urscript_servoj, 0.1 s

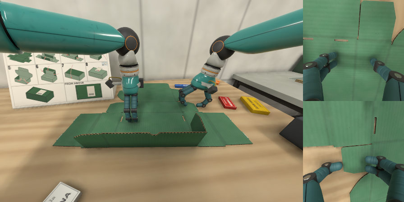R joints 78 44 -82 64 100 -62 -60, 564 -175 7, 0 24 -97, -2 97 24, 48, tips 0 -33 129, 12 32 131, -12 32 130. L joints 76 30 -69 72 74 -83 -123, 514 69 19, -1 0 -100, 100 1 -1, 80, tips 0 49 145, 12 -48 146, -12 -48 146. Torso joints 477. Base. Head 0 33. Camera 195 0 270, 84 0 -54, 0 -100 0
servoj([1.3687, 0.7749, -1.4270, 1.1150, 1.7461, -1.0880, -1.0472]) # right
rq_move(159) # right
set_thumb([0.000, -0.033, 0.129]) # right
set_index([0.012, 0.032, 0.131]) # right
set_middle([-0.012, 0.032, 0.130]) # right
servoj([1.3301, 0.5191, -1.2108, 1.2589, 1.2850, -1.4429, -2.1470]) # left
rq_move(93) # left
set_thumb([0.000, 0.049, 0.145]) # left
set_index([0.012, -0.048, 0.146]) # left
set_middle([-0.012, -0.048, 0.146]) # left
set_torso([0.477])
set_base([0.000, 0.000, 0.0000])
set_head([-0.0003, 0.5765])

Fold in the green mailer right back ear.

servoj([1.3750, 0.7741, -1.4240, 1.1109, 1.7475, -1.0920, -1.0491]) # right
rq_move(158) # right
set_thumb([0.000, -0.033, 0.130]) # right
set_middle([-0.012, 0.032, 0.131]) # right
servoj([1.3114, 0.5156, -1.2257, 1.2566, 1.2621, -1.4152, -2.1448]) # left
rq_move(123) # left
set_thumb([0.000, 0.041, 0.146]) # left
set_index([0.012, -0.042, 0.148]) # left
set_middle([-0.012, -0.043, 0.147]) # left
set_torso([0.475])
set_base([0.000, 0.000, -0.0001])
